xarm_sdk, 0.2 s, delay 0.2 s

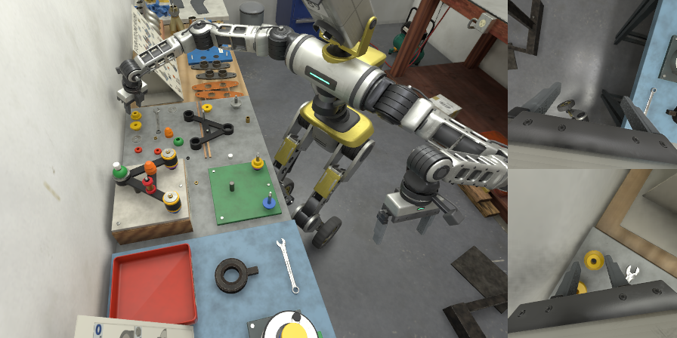R 490 -605 54, 9 -33 -94, -97 -25 0, 45. L 303 434 208, 13 22 -97, 87 -50 0, 110. Base. Camera 793 411 836, -45 -44 -78, -73 68 3
right.set_servo_cartesian([489.9, -605.3, 53.6, -180.0, -20.0, -75.5])
right.set_gripper_position(347)
left.set_servo_cartesian([302.6, 434.2, 208.0, 180.0, -14.8, 60.0])
left.set_gripper_position(850)
base.move(0.0, 0.0, 0.0)

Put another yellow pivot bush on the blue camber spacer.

right.set_servo_cartesian([489.2, -604.8, 24.7, -180.0, -19.9, -75.5])
left.set_servo_cartesian([302.8, 434.0, 208.0, 180.0, -14.8, 60.0])
base.move(-0.2, 0.0, 0.0)
